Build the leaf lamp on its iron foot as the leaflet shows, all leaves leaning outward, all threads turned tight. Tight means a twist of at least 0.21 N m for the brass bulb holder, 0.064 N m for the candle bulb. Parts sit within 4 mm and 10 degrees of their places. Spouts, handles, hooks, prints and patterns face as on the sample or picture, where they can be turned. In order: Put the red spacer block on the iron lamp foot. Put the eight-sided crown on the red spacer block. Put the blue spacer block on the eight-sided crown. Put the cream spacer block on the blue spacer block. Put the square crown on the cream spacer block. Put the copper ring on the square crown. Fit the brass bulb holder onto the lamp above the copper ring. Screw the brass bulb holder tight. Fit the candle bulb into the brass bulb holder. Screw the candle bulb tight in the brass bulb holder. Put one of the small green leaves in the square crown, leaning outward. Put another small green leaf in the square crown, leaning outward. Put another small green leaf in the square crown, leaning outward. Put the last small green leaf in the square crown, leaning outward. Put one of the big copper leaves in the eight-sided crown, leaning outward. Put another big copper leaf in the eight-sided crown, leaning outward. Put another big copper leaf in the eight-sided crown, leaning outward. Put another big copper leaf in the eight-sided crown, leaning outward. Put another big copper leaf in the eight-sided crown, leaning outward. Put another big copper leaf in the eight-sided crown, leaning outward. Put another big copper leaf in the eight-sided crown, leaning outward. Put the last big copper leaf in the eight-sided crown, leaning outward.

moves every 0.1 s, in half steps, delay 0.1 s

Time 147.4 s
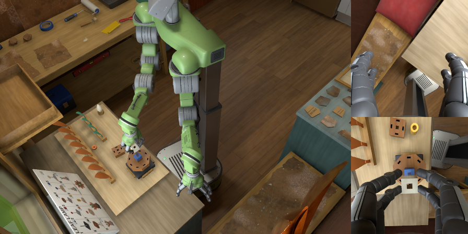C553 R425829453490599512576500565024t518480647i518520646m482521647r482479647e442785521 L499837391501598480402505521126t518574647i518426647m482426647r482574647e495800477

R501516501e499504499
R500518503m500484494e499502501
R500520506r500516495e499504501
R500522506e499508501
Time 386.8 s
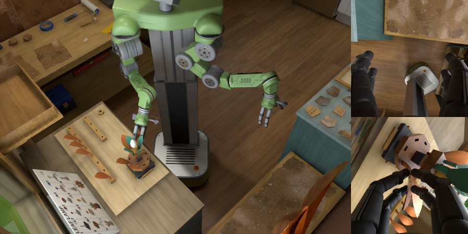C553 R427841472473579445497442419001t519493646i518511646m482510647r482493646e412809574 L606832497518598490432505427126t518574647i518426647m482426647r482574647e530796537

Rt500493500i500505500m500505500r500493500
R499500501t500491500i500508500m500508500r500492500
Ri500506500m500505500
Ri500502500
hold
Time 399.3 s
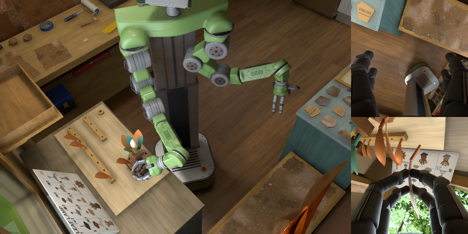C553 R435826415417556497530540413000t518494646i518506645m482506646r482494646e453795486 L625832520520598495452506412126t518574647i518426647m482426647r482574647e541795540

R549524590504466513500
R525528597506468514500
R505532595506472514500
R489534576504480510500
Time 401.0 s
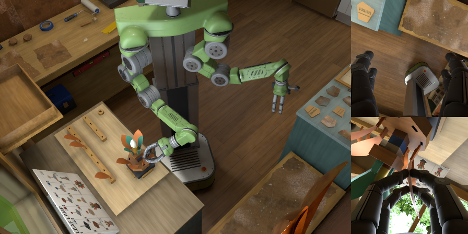C553 R442838442413543474547551428000t518494646i518506645m482506646r482494646e445805515 L624832520520598495452505412126t518574647i518426647m482426647r482574647e541795540

R501502507501500496500
R500498503504500493500
R493498496511500486500
R483498489518500479500
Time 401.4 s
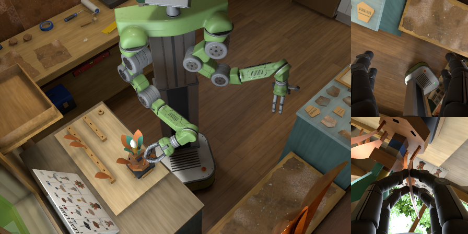C553 R443839442414545475548551429000t518494646i518507645m482506646r482494646e445805515 L624832520520598495452505412126t518574647i518426647m482426647r482574647e541795540

R477502483521500476500
R477506483521500476500
R482504487515500482500
R489500494
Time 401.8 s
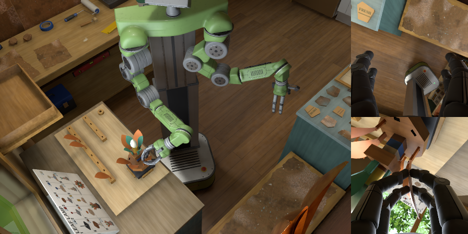C553 R440840439422560482556552436000t518494646i518506645m482506646r482494646e444803514 L624832520520598495452505412126t518574647i518426647m482426647r482574647e541795540

R497498500503500497500
R499498501
hold
hold
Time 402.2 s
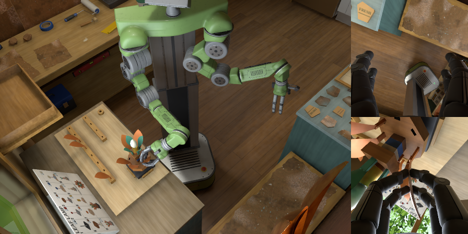C553 R439840438425565484558552438000t518494646i518506645m482506646r482494646e444803513 L624832520520598495452505412126t518574647i518426647m482426647r482574647e541795540

R499512501
R496522501t500516491i500478488m500477488r500523487
R496518501t500506498i500492497m500492497r500508497
R499506501t500499500i500501500m500501500r500499500
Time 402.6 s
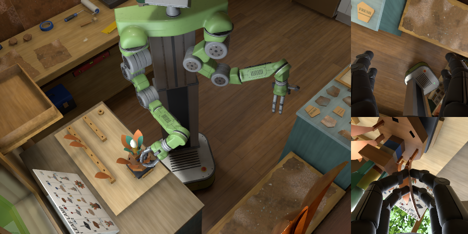C553 R438842438425564485558552438000t518494646i518507645m482507646r482494646e444804513 L624832520520598495452505412126t518574647i518426647m482426647r482574647e541795540

Rt500499500i500501500r500499500
Rt500499499i500502499m500501499r500499499
Rt500498499m500502499r500499499
Rt500494500i500506500m500507500r500494500
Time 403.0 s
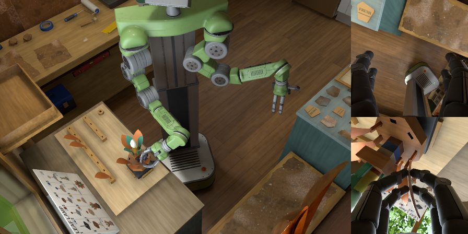C553 R438843438425564484558552437002t518491646i518509646m482509647r482491646e444804513 L625832520520598495452505412126t518574647i518426647m482426647r482574647e541795540

Rt500493500i500507501m500508500r500492500
Rt500495501m500506501r500494501
Ri500503501m500502500
hold
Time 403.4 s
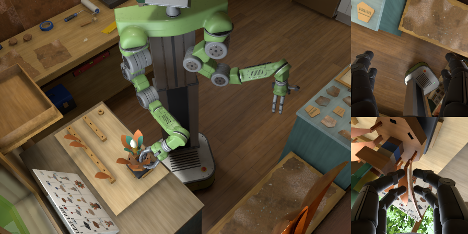C553 R438843438425564484558552438014t518485646i518515646m482516646r482485646e444804513 L624832520520598495452505412126t518574647i518426647m482426647r482574647e541795540

hold
hold
hold
R496500501
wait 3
R504490496
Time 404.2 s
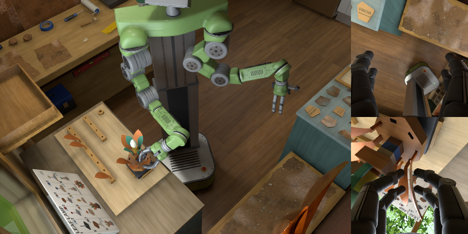C553 R438843438425564484558552438016t518484647i518516647m482516646r482484647e444804513 L624832520520598495452505412126t518574647i518426647m482426647r482574647e541795540

R510478487
R517464477
R517456472501504501500t500497500i500503500m500503500r500497500
R510456465499510501500t500493500i500507500m500507500r500493500
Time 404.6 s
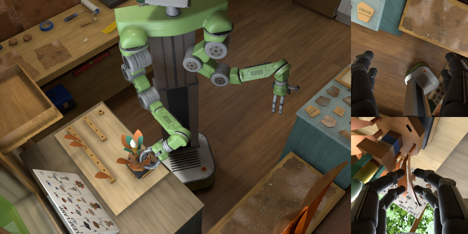C553 R441838435425564485558552437016t518484647i518516647m482516646r482484647e445803510 L624832520520598495452505412126t518574647i518426647m482426647r482574647e541795540

R496462462499516501500
R477466458499520501500e518464445 Le500502500
R462468454499524501500
R438470449499528501500
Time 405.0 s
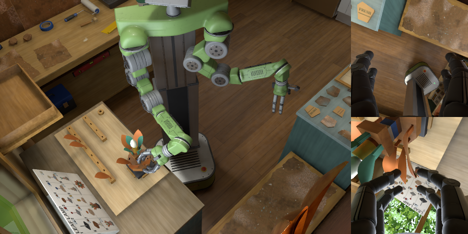C553 R439830427423563494549553431029t518477647i518522647m482522646r482478647e450797500 L625832520520598495452505412126t518574647i518426647m482426647r482574647e541796540

R418472450499532501500
R401474461499536501500
R388482477499538501500
R383492496499536501500
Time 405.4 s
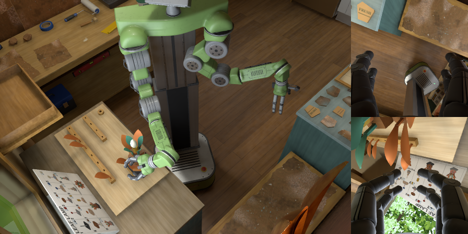C553 R422825418423562512530553421030t518477647i518523647m482523646r482477647e449790486 L625832520520598495452505412126t518574647i518426647m482426647r482574647e541796540

R383498510499536501500
R384506523500534500500
R386508530500534500500
R388512536501534501500
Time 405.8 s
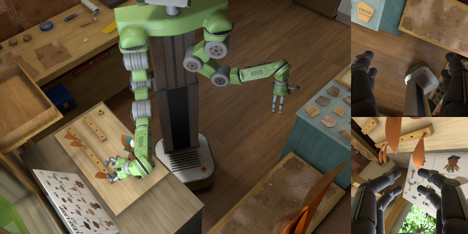C553 R398825420429562532509553416030t518477647i518523647m482523646r482477647e441787478 L624832520520598495452505412126t518574647i518426647m482426647r482574647e541796540

R390512540501534501500
R393516543501534501500
R394520547503534503500
R398524551503536503500
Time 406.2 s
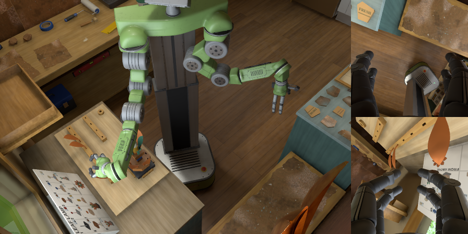C553 R376829429438561550488555417030t518477647i518523647m482523646r482477647e430786474 L624832520520598495452505412126t518574647i518426647m482426647r482574647e541796540

R401528554506534503500
R406532558504534504500e438506483
R408536564504534504500e436510488 Le500496500
R414538570504534504500
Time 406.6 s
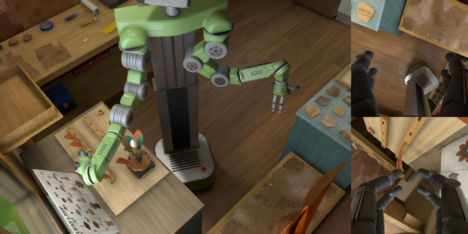C553 R356835441452558566466557425030t518477647i518523647m482523646r482477647e417786470 L624832520520598495452505412126t518574647i518426647m482426647r482574647e541796540

R418534571504534507500
R430538574504534507500
R444538577503532506500
R466542582501520504500
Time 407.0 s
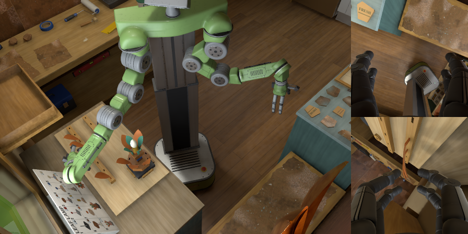C553 R341843456468553578446558439030t518477647i518523647m482523646r482477647e403785468 L624832520520598495452505412126t518574647i518426647m482426647r482574647e541795540

R488546586e509564562 Le500498500
R500540576e524564564
R505528558e519542547
R502512530e509516523
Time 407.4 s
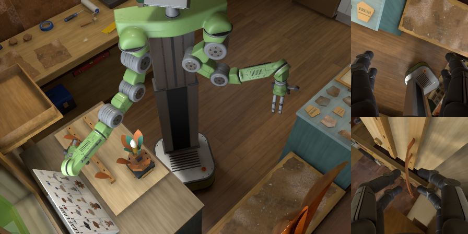C553 R337851471472553580442557442030t518477647i518523647m482523646r482477647e401794477 L624832520520598495452506412126t518574647i518426647m482426647r482574647e541795540

R501508513e504508507
R500500500e501502501
hold
hold
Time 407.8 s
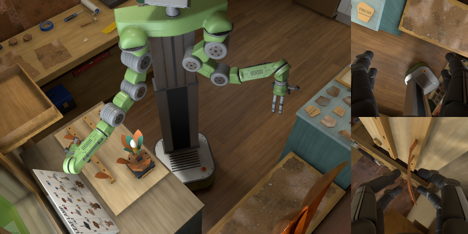C553 R338853474472553580442557442030t518477647i518523647m482523646r482477647e402796480 L624832520520598495452506412126t518574647i518426647m482426647r482574647e541794540

hold
hold
R503498503
R503498503
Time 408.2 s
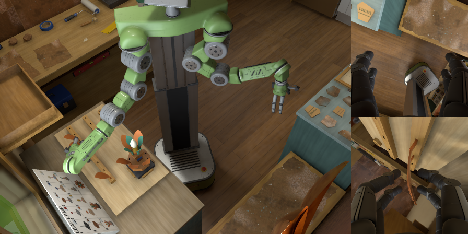C553 R338853474472553580442557442030t518477647i518523647m482523646r482477647e402796480 L624832520520598495452505412126t518574647i518426647m482426647r482574647e541795540

R503498503
hold
hold
R507508507t500505500i500495500m500495500r500505500
R511514511
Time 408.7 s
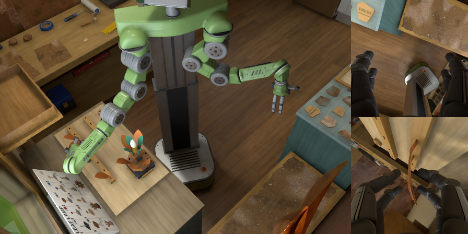C553 R338853474472553580442557442030t518477647i518523647m482523646r482477647e402796480 L624832520520598495452506412126t518574647i518426647m482426647r482574647e541795540

R510512510t500505500i500495500r500505500
Rt500505500i500495500m500495500r500505500
Rt500505500i500495500m500495500r500505500
Rt500505500i500495500r500505500
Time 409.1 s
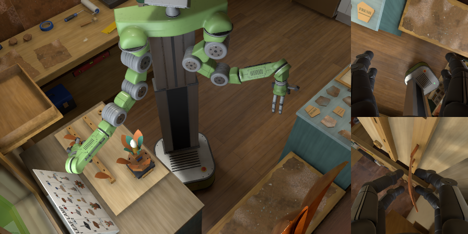C553 R339855475472553580442557442018t518483647i518517647m482517646r482483647e403798481 L624832520520598495452505412126t518574647i518426647m482426647r482574647e541795540

Rt500505500i500495500m500495500r500505500
Rt500505500i500495500m500495500r500505500
Rt500505500i500495500m500495500r500505500
Rt500505500i500495500m500495500r500505500
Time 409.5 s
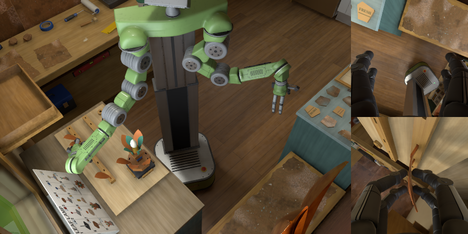C553 R339855475472553580442557442006t518490647i518512647m482512647r482488647e403798481 L624832520520598495452506412126t518574647i518426647m482426647r482574647e541795540

Rt500505500i500495500m500495500r500505500
Rt500501499i500498499m500499499r500502499
Rt500509495i500486493m500487493r500513493
Rt500517490i500475485m500476486r500524486
